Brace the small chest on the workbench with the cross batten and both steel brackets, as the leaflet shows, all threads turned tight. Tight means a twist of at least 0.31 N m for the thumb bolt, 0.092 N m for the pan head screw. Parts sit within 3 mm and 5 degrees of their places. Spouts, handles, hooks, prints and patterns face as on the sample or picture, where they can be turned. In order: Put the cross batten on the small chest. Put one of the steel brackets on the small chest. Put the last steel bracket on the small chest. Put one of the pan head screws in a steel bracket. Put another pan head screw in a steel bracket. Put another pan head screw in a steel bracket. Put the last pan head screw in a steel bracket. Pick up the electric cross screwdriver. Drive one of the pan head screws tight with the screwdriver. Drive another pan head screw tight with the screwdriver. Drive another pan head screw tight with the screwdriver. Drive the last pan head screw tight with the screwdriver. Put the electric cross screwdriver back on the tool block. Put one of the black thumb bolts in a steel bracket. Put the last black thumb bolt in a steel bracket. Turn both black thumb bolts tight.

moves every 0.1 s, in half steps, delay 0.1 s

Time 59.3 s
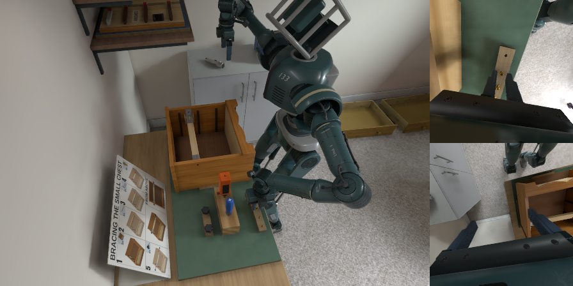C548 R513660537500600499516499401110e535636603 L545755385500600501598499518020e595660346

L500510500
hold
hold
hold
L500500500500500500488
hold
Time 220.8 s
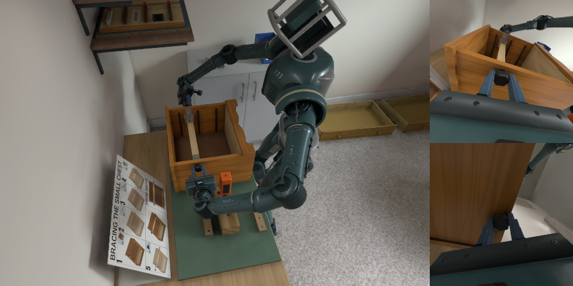C548 R465716503517499402544410509028e520681571 L482718411483522596598490519029e552665349

hold
R494514501507502477500
R494514501509502465500e496494498
R494516501508502471500e497494496
hold
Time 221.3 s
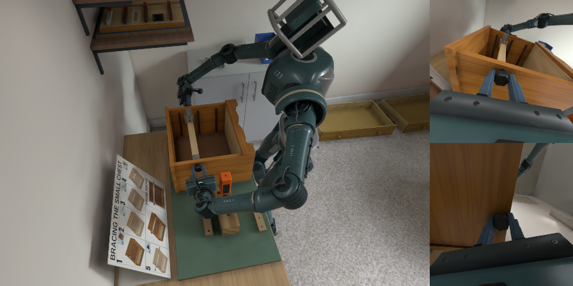C548 R465716503517499401531405506028e519681571 L482718411483522596598491519029e552665349

hold
hold
R494516499507502477500
R494516499509502465500
R494516499508502469500
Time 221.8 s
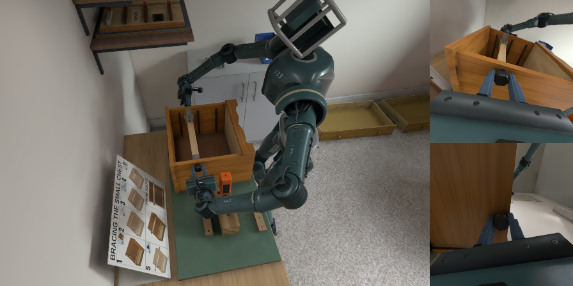C548 R465716503517499401523403505028e519680571 L482718411483522596598492520029e552664349

hold
hold
R494516501507500475500
R494516501509500463500
R494516499508502469500
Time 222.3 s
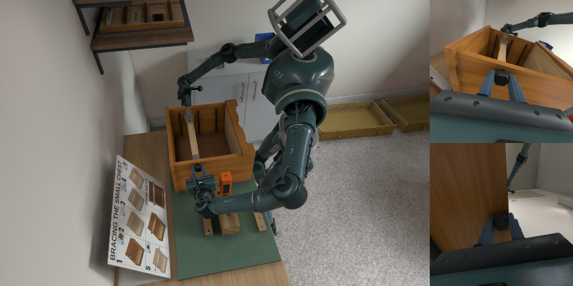C548 R465716503517499401510401503029e519679571 L482718411483522596598492520029e552664349

hold
hold
R494516499507500475500
R494516501509500463500
R494516501508502469500
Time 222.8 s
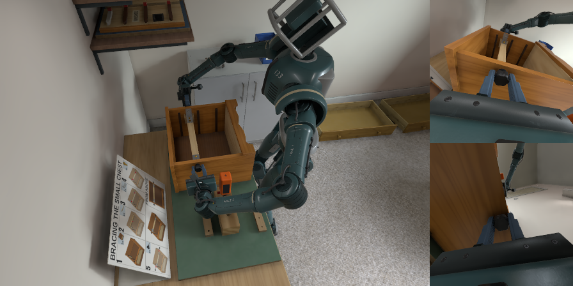C548 R465716503517499401497400500029e519679571 L482718411483522596598492520029e552664349

hold
hold
R496512499 L502520500
R496510499 L502514500
R498506500504500486500 L502508500
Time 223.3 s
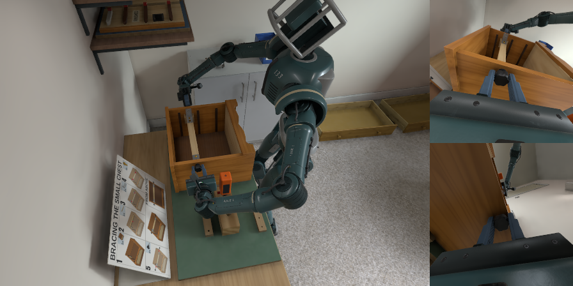C548 R465716503516499401491400499029e519679572 L482718411483522596598492520029e552664349

R500502500 L500502500
hold
hold
L500502500494502513500
L500502500493502521500
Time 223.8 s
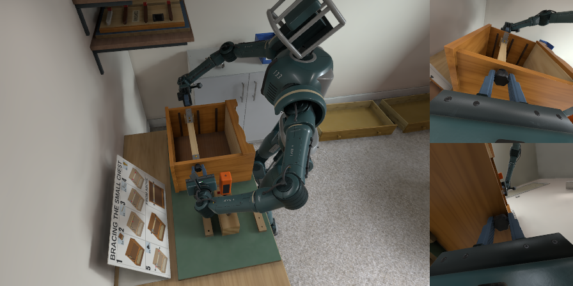C548 R465716503516500401489401499029e519678573 L482718411482524596598491520029e553664348

hold
L500502500496500516500
hold
hold
R500502500501500492521 L500500500497500510520
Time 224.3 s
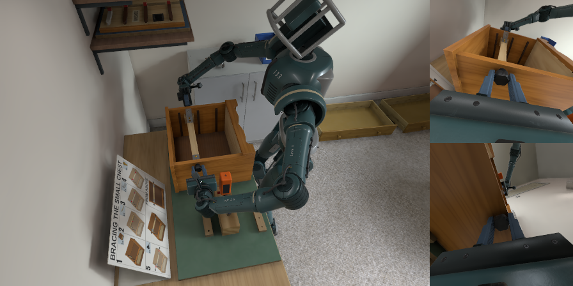C548 R465716503516500401489401499029e519678573 L482719411482524595598497519030e553664348

hold
hold
hold
hold
hold
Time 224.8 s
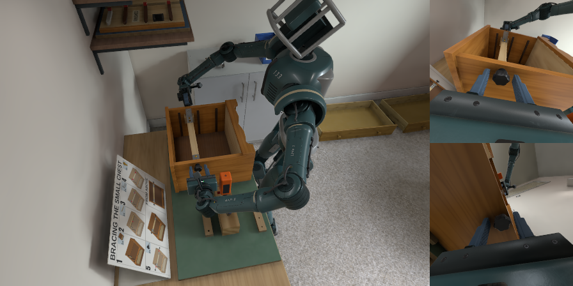C548 R465716503516500401486401498050e519678572 L482718411481525595598501519050e554663348

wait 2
R500500502
R499500510 L503500490
R497500522502500500500 L505500480
R494496533 L506498467
R493488539504500501500 L505492460496500499500
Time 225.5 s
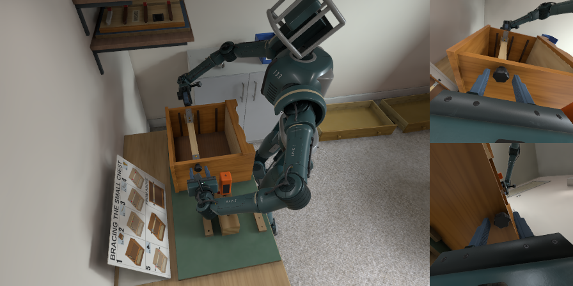C548 R465716506516500401486401497050e519678573 L482718408481525595598502519050e555663348

R494468530512500502500 L504472468490500497500
R498448514522500505500 L502452486482500496500
R500440500532498514500 L501442506469502494500
R501446492541496523500 L497440520457502490500
R503464480550490535500e500396512 L494454528455502490500e510486497
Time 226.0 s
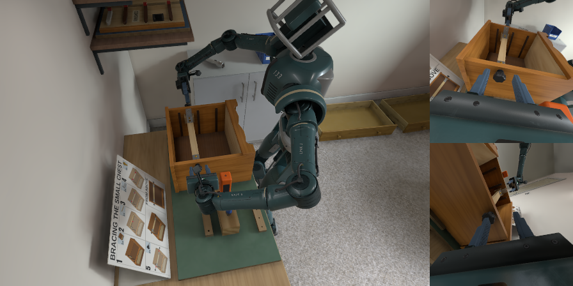C548 R464705510516520403493403479050e521666581 L483708405483542589598501518050e561658346

R503482474553486541500e495400493 L492474529461500491500
R501494476548484538500 L495490524471500492500
R500498482539486529500 L496496516481500494500
R502498488528490520500 L499498510488500497500
R501498490519492512500 L499500506
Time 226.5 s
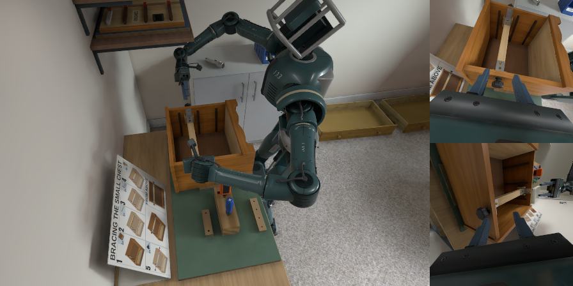C548 R464701505513561422525422443050e520643580 L482702411487566574599500517050e560657346

R501500494509496507500 L500500502
R501500496504498502500 L500500500500500500500
R500500500
hold
hold
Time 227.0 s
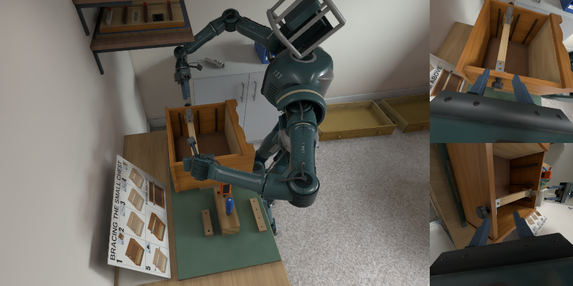C548 R464701504513567427531427439050e520639578 L482702411487567573599500517050e559657346

hold
hold
hold
hold
hold
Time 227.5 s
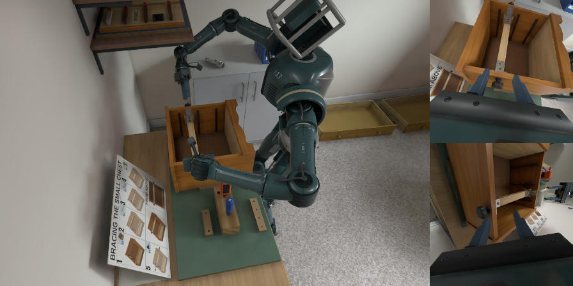C548 R464701504513567426530427439050e520639578 L482702411487567573598500517050e559657346

hold
hold
hold
hold
hold
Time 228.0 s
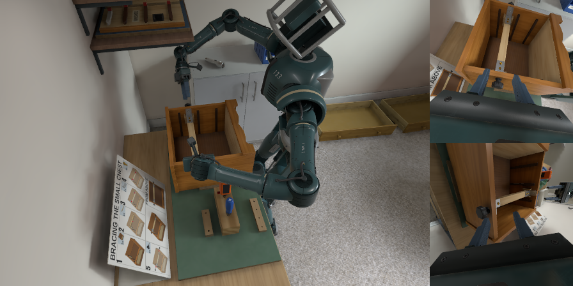C548 R464701504513567426530427439050e520639578 L482702411487567573598500517050e559657346

done
